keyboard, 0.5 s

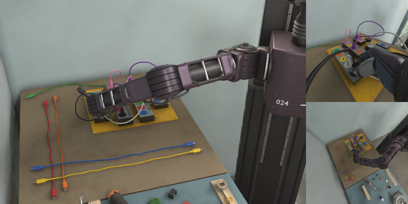R -204 783 1154, -46 77 44, 67 -2 74, 0, tips 17 31 104, 13 48 106, 6 38 52, -8 36 47, -18 35 42. Base. Camera 829, -1 55 84, 100 1 0

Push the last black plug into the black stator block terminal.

> a1 e11
